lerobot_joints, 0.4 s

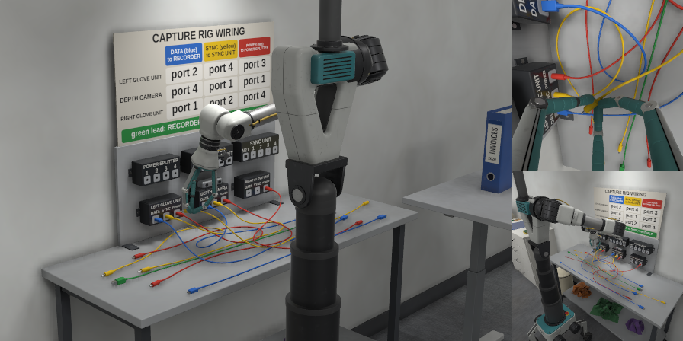R joints 66 38 -97 118 50 -71 -66, 511 -39 117, 22 14 -97, -87 47 -13, 5, tips 0 -13 198, 2 5 195, -6 5 197. Torso joints 486. Base. Camera -1193 1428 843, 68 -69 -26, -71 -70 1
{"j1.pos": 66.2, "j2.pos": 38.0, "j3.pos": -97.5, "j4.pos": 118.2, "j5.pos": 50.0, "j6.pos": -71.3, "j7.pos": -65.6, "grip.pos": 3, "thumb_x.pos": 0.0, "thumb_y.pos": -12.5, "thumb_z.pos": 198.0, "index_x.pos": 2.4, "index_y.pos": 5.2, "index_z.pos": 195.5, "middle_x.pos": -6.4, "middle_y.pos": 4.9, "middle_z.pos": 196.9, "t1.pos": 486.4, "forward.pos": 0.0, "left.pos": 0.0, "turn_left.pos": 0.0}

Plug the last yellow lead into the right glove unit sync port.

{"j1.pos": 64.1, "j2.pos": 50.5, "j3.pos": -95.3, "j4.pos": 121.6, "j5.pos": 48.5, "j6.pos": -70.4, "j7.pos": -59.0, "grip.pos": 7, "thumb_x.pos": 0.0, "thumb_y.pos": 6.9, "thumb_z.pos": 191.3, "index_x.pos": -13.4, "index_y.pos": -7.7, "index_z.pos": 186.6, "middle_x.pos": 13.7, "middle_y.pos": -9.9, "middle_z.pos": 185.9, "t1.pos": 486.3, "forward.pos": 0.0, "left.pos": 0.0, "turn_left.pos": 0.0}
